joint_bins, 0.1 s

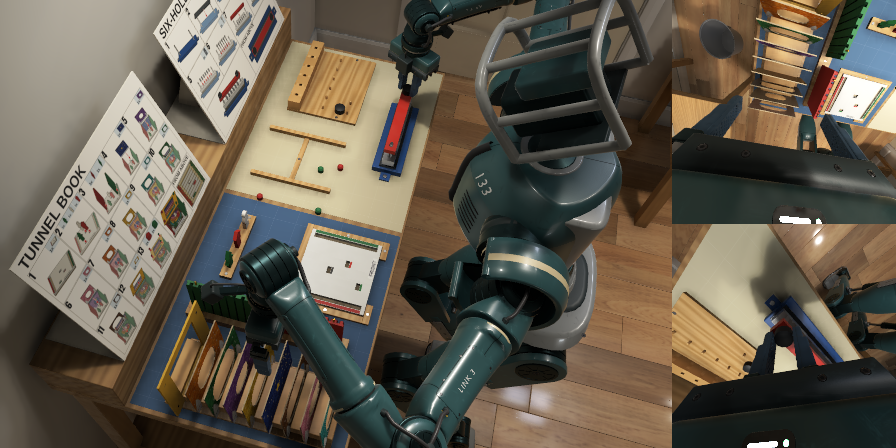R joints 46 96 -52 129 -90 83 -27, 304 -384 898, 0 1 -100, -88 48 0, 25. L joints 110 72 -82 105 -76 115 -143, 384 372 1084, -1 0 -100, 0 -100 0, 110. Torso joints 346. Base. Camera 223 770 2067, 11 -53 -84, -97 -26 4

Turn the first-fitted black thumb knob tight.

127 128 129 128 128 129 83 0 128 128 128 128 128 128 128 255 128 128 128 128
